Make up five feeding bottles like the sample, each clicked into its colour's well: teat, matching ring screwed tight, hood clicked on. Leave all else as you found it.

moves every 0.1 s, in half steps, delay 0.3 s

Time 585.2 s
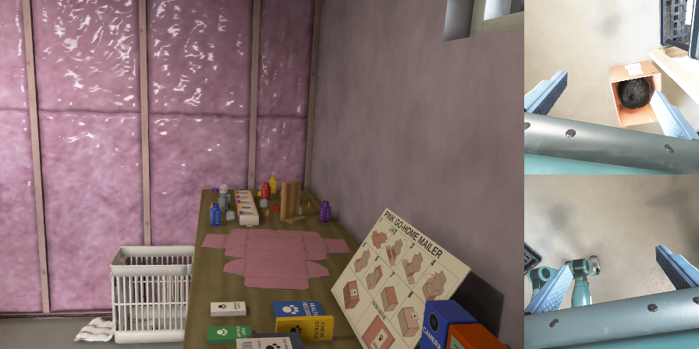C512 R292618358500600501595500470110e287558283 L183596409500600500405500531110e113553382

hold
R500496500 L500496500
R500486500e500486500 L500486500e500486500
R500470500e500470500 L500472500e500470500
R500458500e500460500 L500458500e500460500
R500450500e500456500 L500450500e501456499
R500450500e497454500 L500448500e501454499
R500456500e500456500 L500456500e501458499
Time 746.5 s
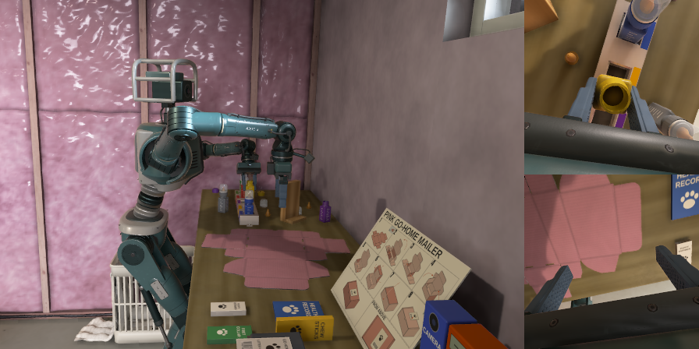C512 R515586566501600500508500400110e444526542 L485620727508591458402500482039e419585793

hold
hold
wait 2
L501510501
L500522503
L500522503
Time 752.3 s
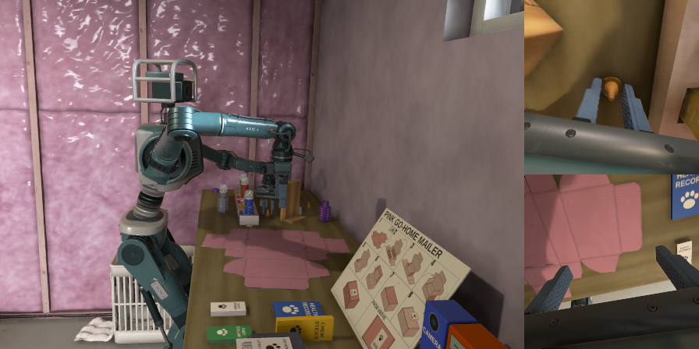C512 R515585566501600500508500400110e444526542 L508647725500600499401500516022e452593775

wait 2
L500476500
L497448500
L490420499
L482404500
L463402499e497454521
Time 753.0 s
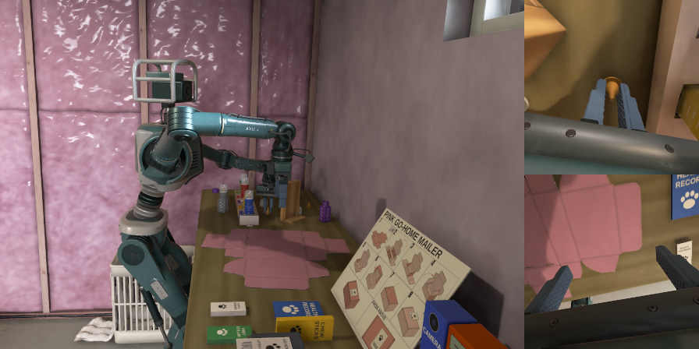C512 R515585566501600500508500400110e444526542 L508643725500600499401500516016e452592775

L443410497e487436532
L422436497e472442537
L409466499
L425494500
L452512497
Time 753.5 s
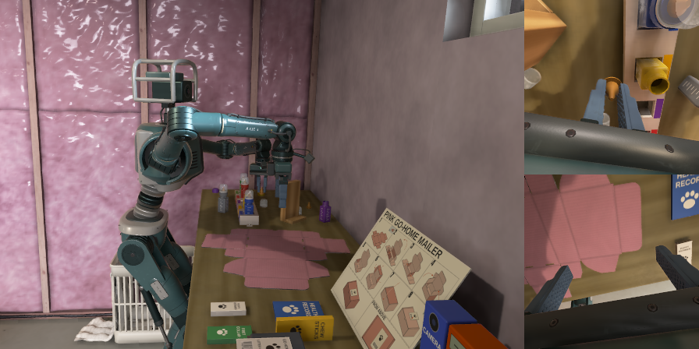C512 R515586566501600500508500400110e444526542 L498618724501600500401501516016e451580781

L476514497
hold
hold
hold
L500510500
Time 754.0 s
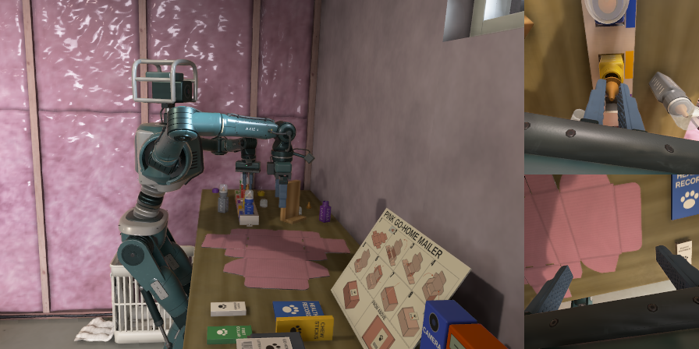C512 R515585566501600500508500400110e444526543 L483617724500600500401500516016e443576787

L500520500500502500500
L501520501
L501514501
L500510500
L500508500
L500506500
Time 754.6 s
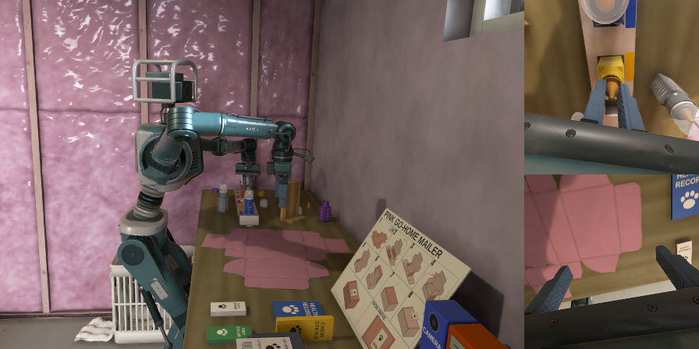C512 R515585566501600500508500400110e444526543 L483621724500600500401500517016e443578787

hold
hold
L500500500
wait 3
L500500500500500500520
hold
hold
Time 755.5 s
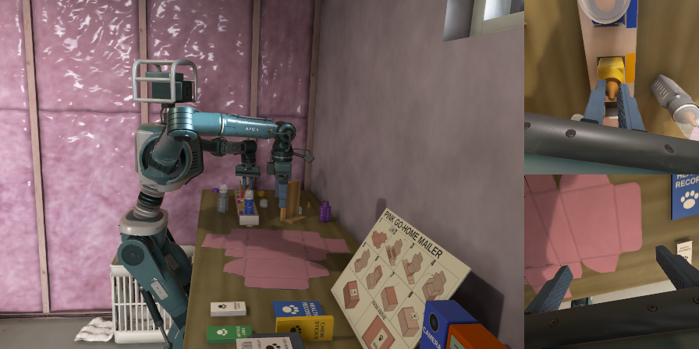C512 R515586566501600500508500400110e444526542 L483622724500600500401500517016e442578787

hold
hold
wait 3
L501472501500498500500
L502450510500492500521
L506462544500462500500
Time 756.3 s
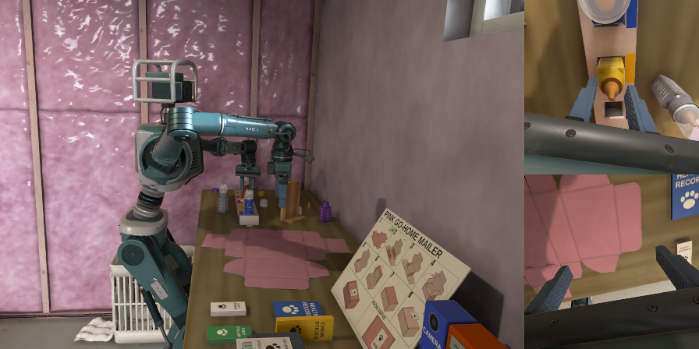C512 R515585566501600500508500400110e444526543 L483622724500600500401500517036e442578787

L513486581500430500500
L515510600500416500500
L515524603500412500500
L515530603500412500500
L517530604500412500500
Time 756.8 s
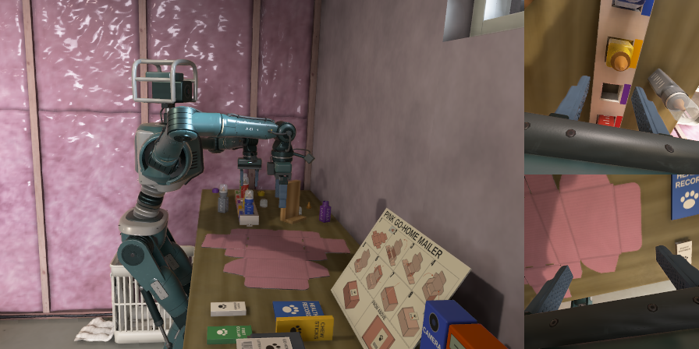C512 R515586566501600500508500400110e444526542 L485615734500600500401500488057e437574790

L517530604501412499500
L517530604501412499500
L515530603500412500500
L516528601500412500500
L516530601503412500500
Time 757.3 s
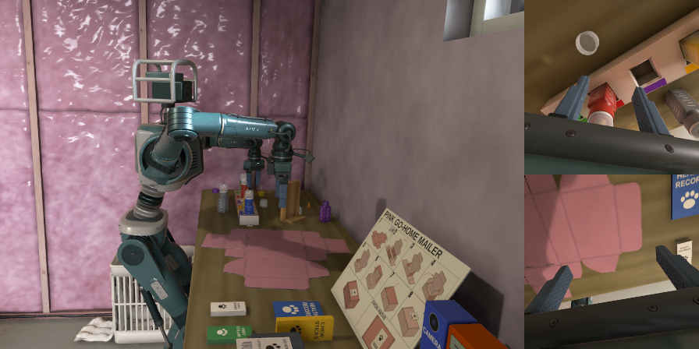C512 R515585566501600500508500400110e444526542 L490622762500600499444500417057e422571795

L516530601503412500500
L516530601500412500500
L518528602501412499500
L518528600501414499500e531510493
L516528593500420500500
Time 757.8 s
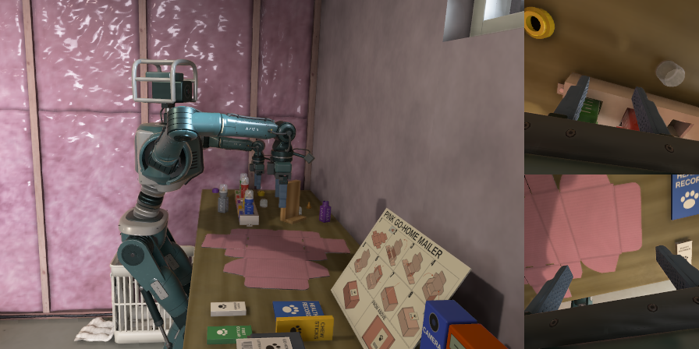C512 R515585566501600500508500400110e444526542 L494631791500600500527500404057e419571796

L514522574501436499500
L510516552501454499500
L507506525500476500500
hold
L501500499503500500500
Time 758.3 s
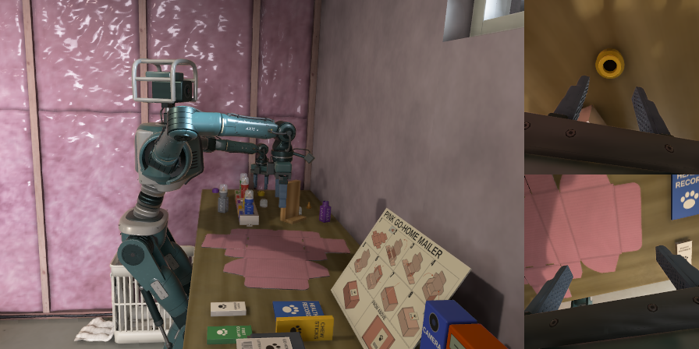C512 R515585566501600500508500400110e444526542 L499639817500600499586500450057e428575793

L500500500
hold
L500502500
L500514500
L501528501
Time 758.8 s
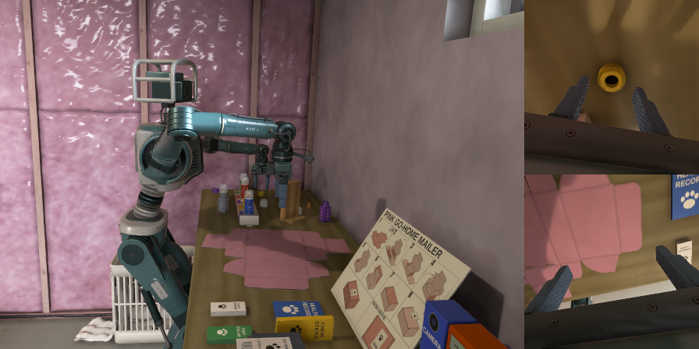C512 R515586566501600500508500400110e444526542 L499640821500600500591500460057e430576792

L501530501
L500526500
L500520500
L500518500
L500510500
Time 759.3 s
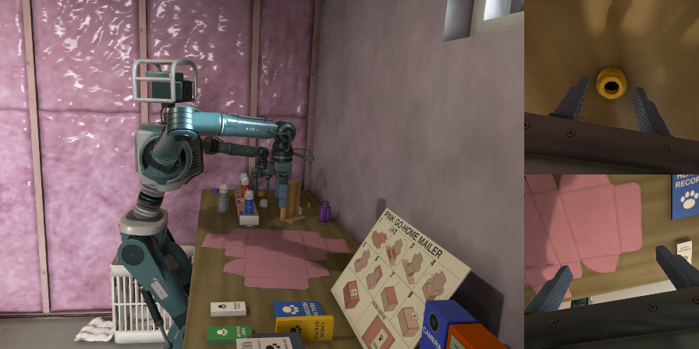C512 R515586566501600500508500400110e444526542 L500644821500600500591500459057e431577792

hold
L500500500500500500474
hold
hold
hold
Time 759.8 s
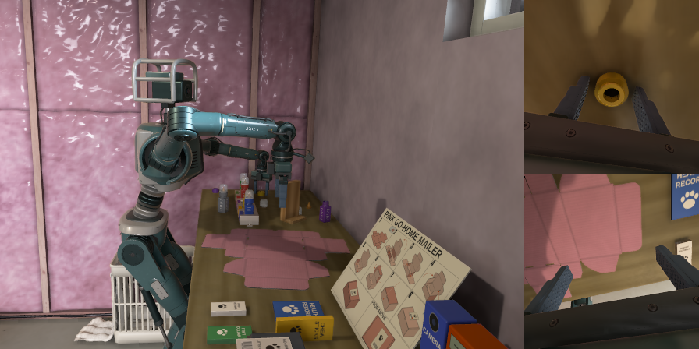C512 R515585566501600500508500400110e444526542 L500648821500600500591500459057e432579791

hold
hold
hold
L500500500500500500490
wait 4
L505478483500496500500
L509456460500492500500
L515446430500486500500
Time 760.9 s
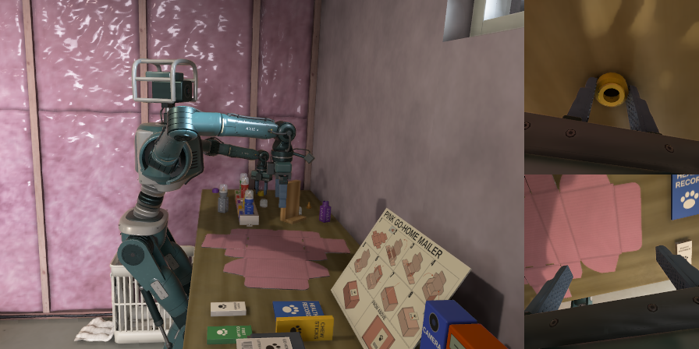C512 R515585566501600500508500400110e444526542 L499648821500600500591500459039e432579791

L521446405499482499500
L521446393497480500500
L516448387499478501500
L504452385499480501500
L493454383499482501500
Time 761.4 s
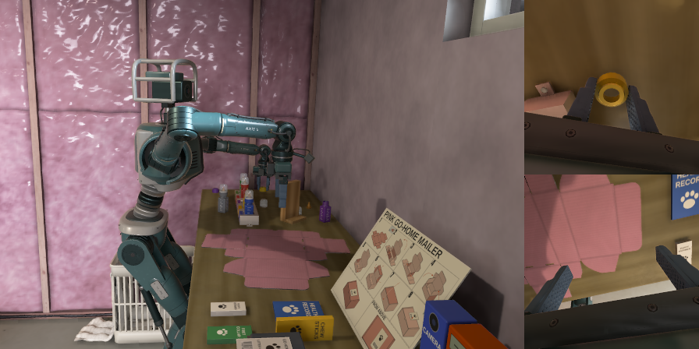C512 R515585566501600500507500400110e444526542 L503637806501600501595499469039e428575793

L483458382499482501500
L476460384499482501500
L467462384497484500500
L462464384497486500500e514496496
L457466386499486501500e526496492
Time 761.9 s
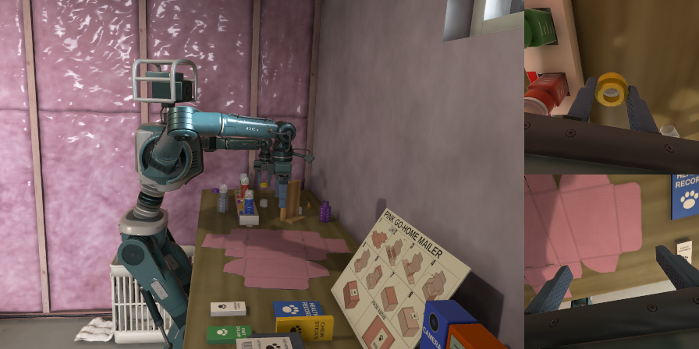C512 R515585566501600500508500400110e444526542 L502624775500600501599500487039e429574793

L455466386499486501500
L455468386499486501500
L458472395499486501500
L469490418499490501500
L479508446499494501500
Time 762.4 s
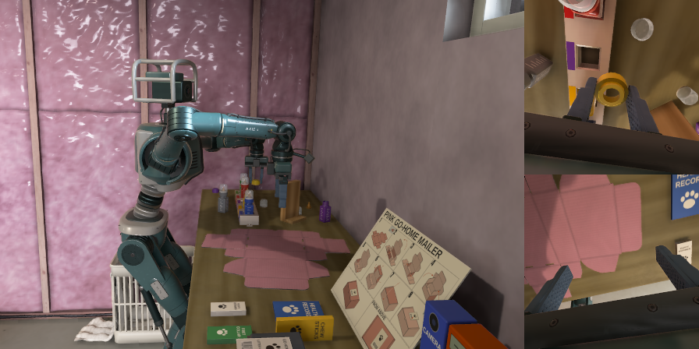C512 R515586566501600500508500400110e444526543 L491614743500600500600500502039e435573791

L489512474
L497504492
hold
hold
L501510499500492500500
